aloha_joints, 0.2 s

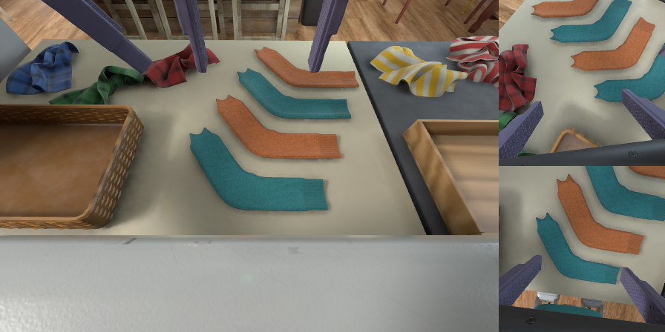R joints 130 14 -93 89 -52 97 -104, 372 -11 1001, 0 0 -100, 0 -100 0, 128. L joints 121 60 -92 106 118 -82 -2, 451 192 978, 21 -40 -89, -80 -60 8, 128. Torso joints 193. Base. Head 0 60. Camera 137 0 1145, 50 0 -87, 0 -100 0
[2.108, 1.044, -1.612, 1.853, 2.059, -1.430, -0.030, 1.00, 2.261, 0.239, -1.628, 1.546, -0.901, 1.693, -1.811, 1.00, 0.193, 0.000, 0.000, 0.000, 0.000, 1.046]

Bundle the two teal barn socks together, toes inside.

[2.168, 1.016, -1.660, 1.865, 2.056, -1.428, -0.038, 1.00, 2.262, 0.239, -1.627, 1.545, -0.901, 1.694, -1.812, 1.00, 0.192, 0.000, 0.000, 0.000, -0.001, 1.045]
